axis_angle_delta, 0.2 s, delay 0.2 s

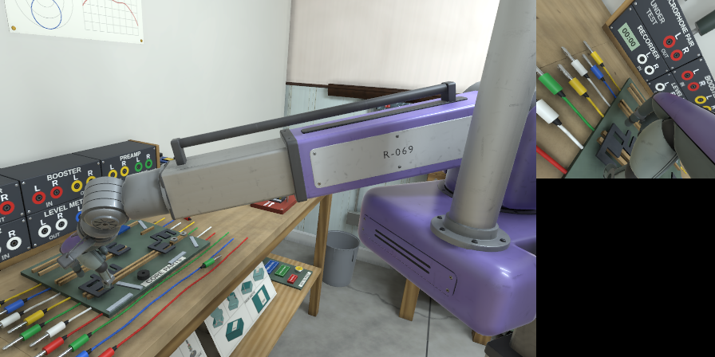R 350 648 46, 17 -19 -97, 75 67 0, 37, tips 15 9 122, 15 86 123, 6 36 87, -9 31 79, -18 32 70. Base. Camera -312 568 466, 87 -37 -32, -38 -92 5

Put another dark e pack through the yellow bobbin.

position: 0.1 0.2 -2.3; rotation: -0.06 0.63 -0.77 0.1; gripper: 3.7; thumb: 0.0 -0.1 0.0; index: -0.1 -0.1 0.0; middle: 0.0 0.0 0.0; ring: 0.0 0.0 -0.1; little: 0.0 0.0 0.1
base: 0.0 0.0 0.0
